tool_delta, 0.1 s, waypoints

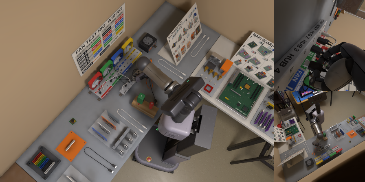R 38 1593 740, -69 52 50, -61 -4 -79, 5, tips 12 27 91, 15 50 93, 6 39 51, -9 37 46. Base. Camera 2443, 4 93 36, 100 -5 0

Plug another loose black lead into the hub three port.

R504500503500498500495t503518490i504480486m500500500r501500499 B500500500
